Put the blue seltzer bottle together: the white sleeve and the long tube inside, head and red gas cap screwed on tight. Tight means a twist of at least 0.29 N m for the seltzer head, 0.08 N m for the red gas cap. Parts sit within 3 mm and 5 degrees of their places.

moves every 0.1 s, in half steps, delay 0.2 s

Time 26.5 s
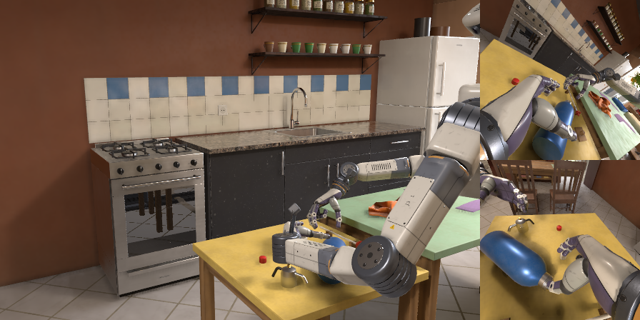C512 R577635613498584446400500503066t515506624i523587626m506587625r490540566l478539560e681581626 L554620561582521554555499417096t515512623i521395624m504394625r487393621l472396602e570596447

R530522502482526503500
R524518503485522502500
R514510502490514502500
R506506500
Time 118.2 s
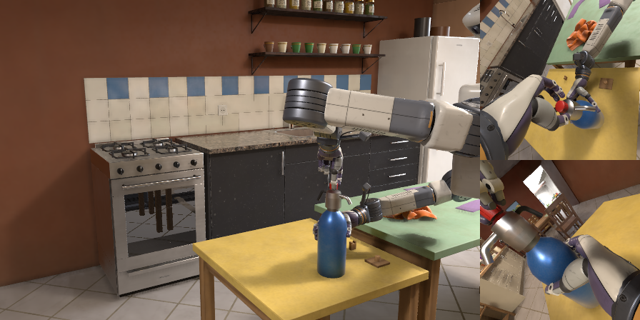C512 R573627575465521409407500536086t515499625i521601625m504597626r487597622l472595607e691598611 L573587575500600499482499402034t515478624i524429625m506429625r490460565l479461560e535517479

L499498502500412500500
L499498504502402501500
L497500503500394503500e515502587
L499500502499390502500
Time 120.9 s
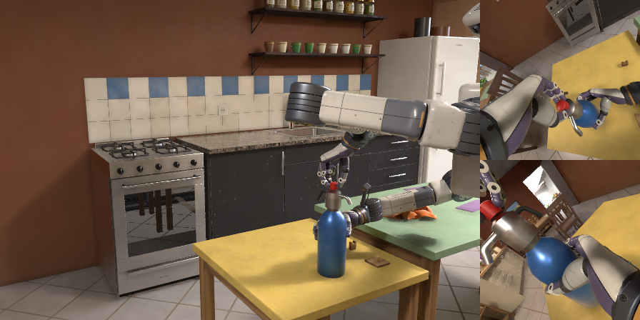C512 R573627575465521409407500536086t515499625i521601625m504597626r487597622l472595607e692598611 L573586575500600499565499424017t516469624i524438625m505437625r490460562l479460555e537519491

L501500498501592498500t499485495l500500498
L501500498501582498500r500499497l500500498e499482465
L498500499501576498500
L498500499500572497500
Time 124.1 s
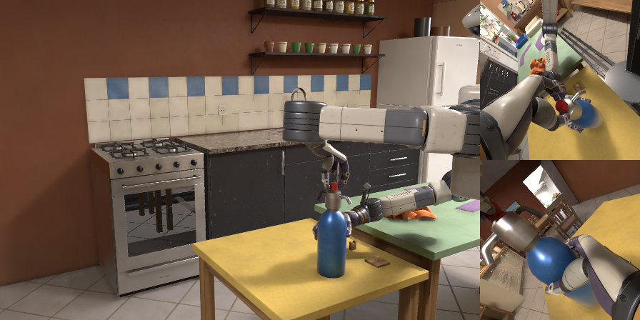C512 R573627575465521409407500536086t515499625i521603625m504597626r488598622l472595607e692598611 L572587574499600498420498440034t515478624i524430625m507428625r490459563l479460555e535525483

L502498501503426500500r500500502l500500502
L503502500502430501500r500501501e510452495
L502500501500432500500r500501501e501490496
L500500500500434500500e497520503
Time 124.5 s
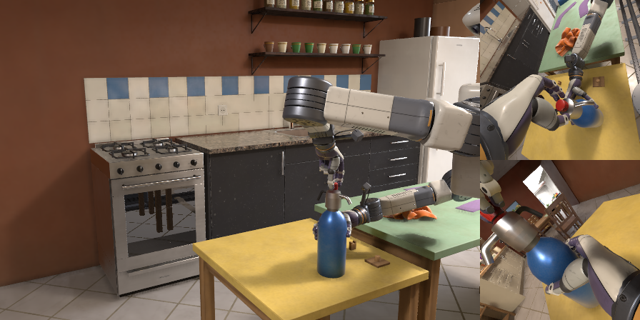C512 R573627575465521409407500536086t514499625i521603625m504597626r487598623l472595607e692598611 L572587574500600499464499407034t515478624i524429625m507428625r490459565l478460558e536512480

L497500503500430500500l501501501
L497500503502418501500
L499498504502406501500
L500500503500396503500e513500580
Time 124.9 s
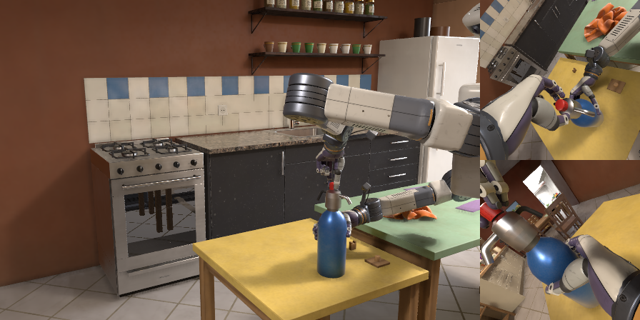C512 R573627575465521409407500536086t514499625i521603625m504598626r487598623l472595607e692598611 L572587574500600498510498401034t515478624i524429625m507428625r490460566l479461559e536516482

L500500503499390502500
L497500503499386502500e529498607
L499500502499394502500
L500500500499430502500
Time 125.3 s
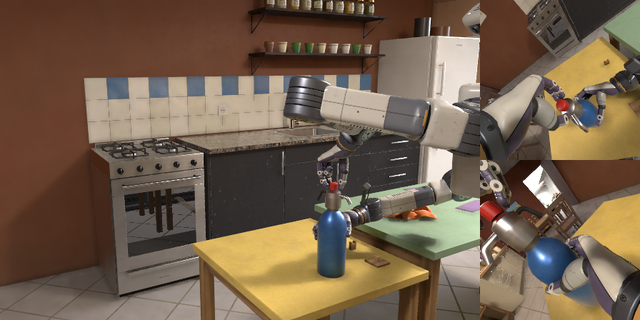C512 R573627575465521409407500536086t514499625i521603625m504598626r487598623l472595607e691598611 L572587575501600500573499431034t515478624i524429625m507428625r490460566l479461560e539516498

L501502498499470502500
hold
hold
hold
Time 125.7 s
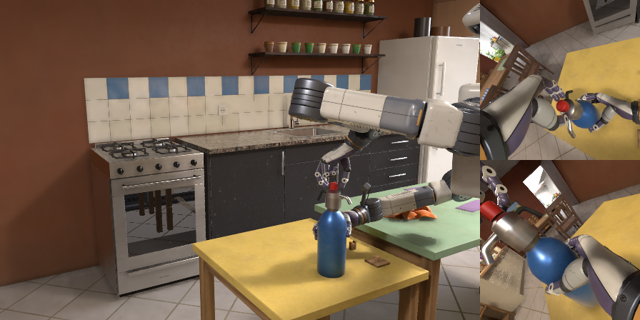C512 R573627575465521409407500536086t514499625i521603625m504598626r487598623l472595607e692598611 L572587575500600500594500466034t515478624i524429625m507428625r490460566l479461560e542517507

Lt500496500i500505500m500504500
hold
Lt500496500i500505500m500504500
Lt500496500i500505500m500504500
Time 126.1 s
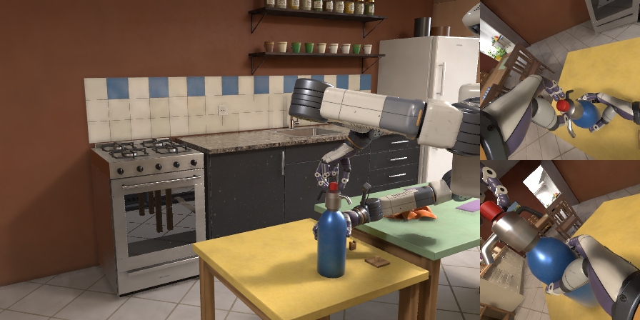C512 R573627575465521409407500536086t514499625i521603625m504598626r487598623l472595607e692598611 L572587575500600500594500466031t515476624i524431625m507430625r490460566l479461560e542517507

Rt502530500i500491502r500496500 Li500505500m500504500
Lt500497500i500505500m500504500
Lt500496500i500505500m500505500
Rr500494501 Lt500501500i500500499
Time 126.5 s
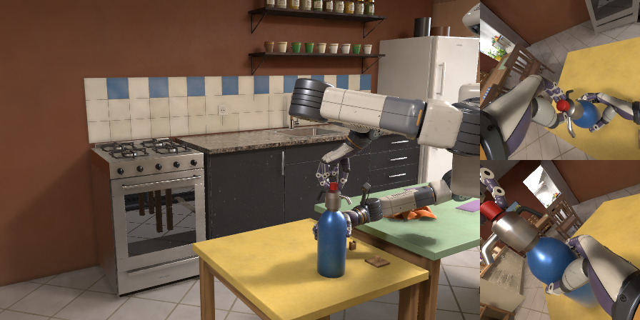C512 R573627575465521409407500536086t515499625i521602625m504598626r487598622l472595607e692598611 L572587575500600500594500466021t515472624i524437626m506436625r490460566l479461560e542517507

Li500500499m500502500
Lt500493499i499505499m500502499r500500499l500500499
L500500500498522499500t501486497i499509499m499505498r500500497l500500497
L499500502498564499500t501489498i499507499m499504498l501500497e480490443
L499500502500598500500t501489497i499507498m500505498r500500497
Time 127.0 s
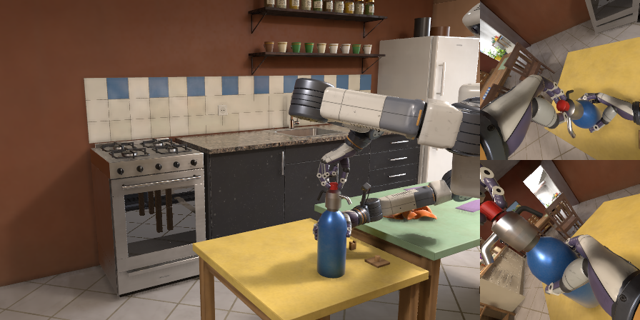C512 R573627575465521409407500536085t515499625i521602625m504598626r487598622l472595607e692598611 L572587575500600500594500465019t515472624i524438626m507438625r490460566l479461559e542517506

L501502498500610500500t501488496i498508497r500500497l501499497e473496403
L501500498501608498500t501486496i498508497m500506498
L502500501501604498500t501484495i498509497m499506497r500500497e487492420
L500502500500596497500t502483495i498510497m499507497r500500497l500500498e496480444
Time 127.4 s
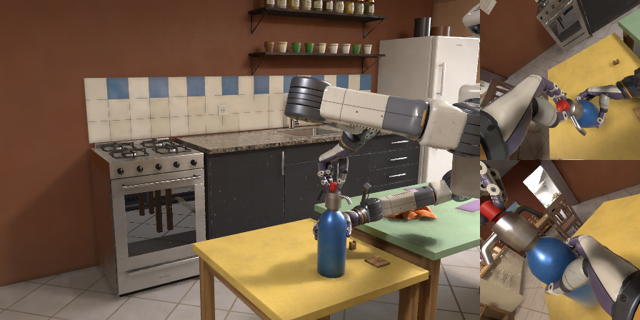C512 R573627575465521409407500536085t515499625i521602625m504598626r487598622l472595607e692598611 L572587575500600498555499416017t515471624i524439626m506438625r490460562l479461555e537516489

L501500498500584497500l500500498
L500500500501574498500r500499497l500500498
L500500500503568497500
L500500500501568498500e499510502
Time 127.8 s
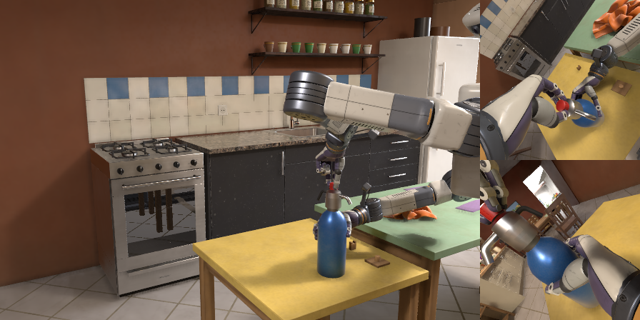C512 R573627575465521409407500536085t515499625i521602625m504598626r487598623l472595607e692598611 L572587575500600498495498400017t515471624i523439626m506439625r490460559l479460553e536513480

L502500501501568498500r499499499l500499499
L502500501501570498500
L500500500501578498500
L500502500500592500500t501483495m500505498r500498499l500499499e500552545
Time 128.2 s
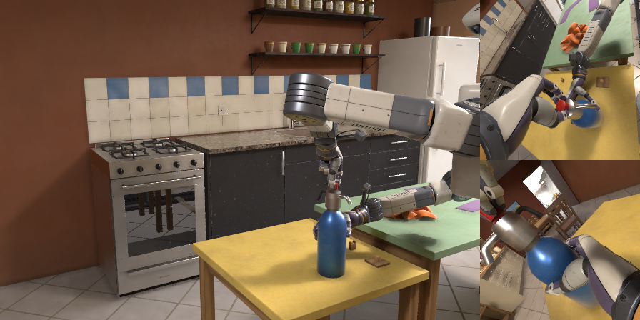C512 R573627575465521409407500536085t515499625i521602625m504598626r487598623l472595607e692598611 L572587575500600499451499413017t515471624i523439626m505439625r490459557l479460552e535519481

L503502500500604500500
L503500500498610499500
L502500501500612497500e521528592
Rt500531500i501493502r500495500 L501502498498612499500
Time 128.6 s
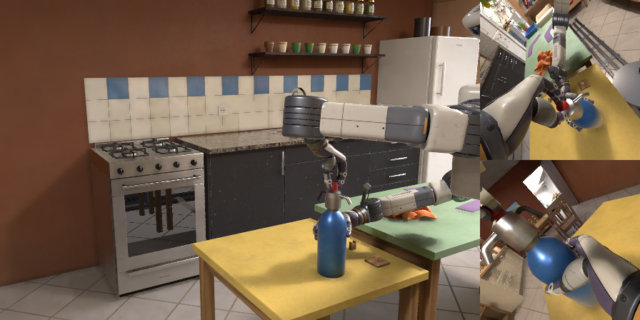C512 R573627575465521409407500536085t515499625i521602625m504598626r487598623l472595607e692598611 L573587575500600499409499459017t515471624i523439626m506439625r490457556l478458551e536529492

L503502500500614500500e535504600
L503502500500614500500
L502500501499594502500e538492575
L500500500499554502500
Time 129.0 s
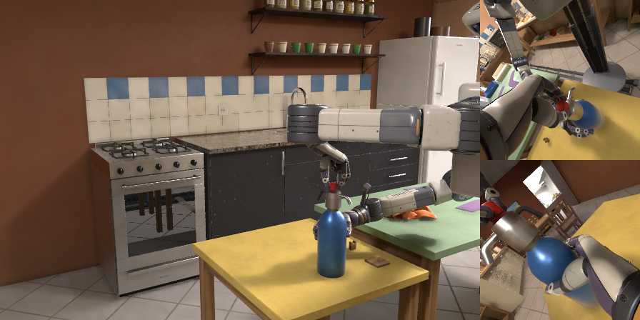C512 R573627575465521409407500536086t515499625i521602625m504598626r487598622l472595607e692597610 L573587575501600500406501534017t515471624i523439626m506439625r490457556l478458551e543531510

hold
hold
hold
Lt501487496i499508497m500504498
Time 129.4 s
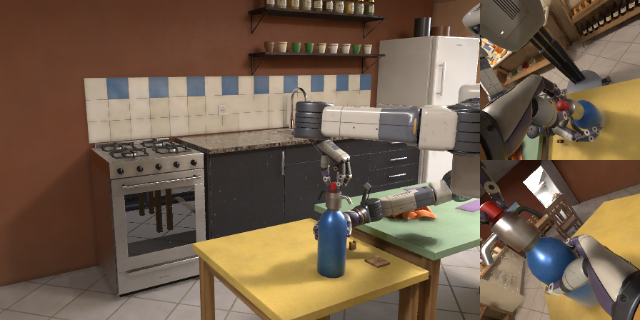C512 R573627575465521409407500536086t515499625i521602625m504598626r487598622l472595607e692598611 L573587575501600500422501563017t515471624i523439626m506439625r490457556l478458551e545530515

L502502501499492502500t500495499i500503499m500501500
L500502500497456503500t500501500i500499500m500499500
L500500500499418504500t500503500i500497500m500497500e470500437
L498500499500394503500t500504500i500494500m500495500
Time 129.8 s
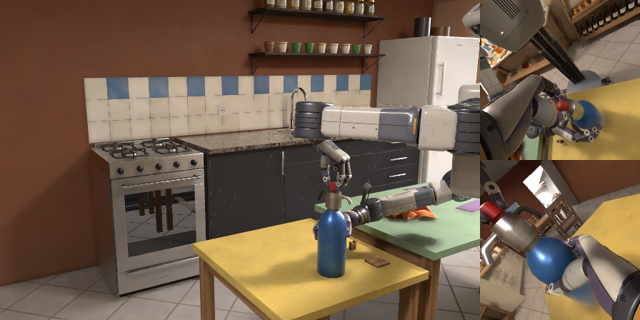C512 R573627575465521409407500536086t515499625i521602625m504598626r487598622l472595607e692598611 L573587575501600499420501560018t515472624i524439626m506439625r490457556l478458551e544531514

L498500499502388501500t501507500i500488500m500491501r500501502l500501501e464492408
L500500500500386500500i500491500r500502506l500502505
L499500502500386500500t500502500i500495500r500501505l500502504e475474401
L497500500502388501500t500499500m501498500r500501503l501501506
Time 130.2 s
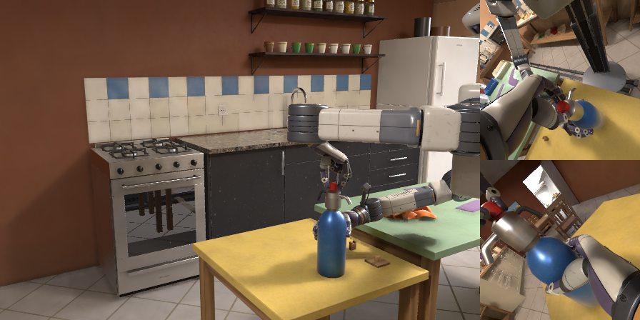C512 R573627575465521409407500536086t515499625i521603625m504598626r487598622l472595607e692598611 L573587575500600499400499494032t515478624i524430626m506432625r490458557l478459551e537530496

L497500500502392501500i500501500r500502504e492444427
Rt502530500i499492502r500494501 L500500500502406501500l501500504e501432450
L500498500502422501500r500501503l500500502
L499498502502430501500r500500502
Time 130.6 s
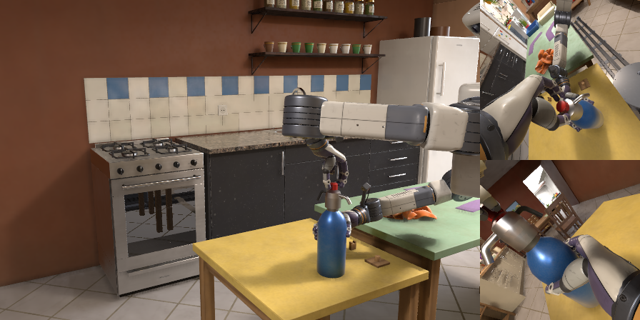C512 R573627575465521409407500536086t515499625i521603625m504598626r487598622l472595607e692598611 L572587575500600498431499427035t515478624i524428626m506429626r490460563l479461558e535520483

L500500500502434501500l500500501
L501500498500436500500r500499501e507468501
L501500498500436500500r500499501e497514497
L499500502500432500500e489546498
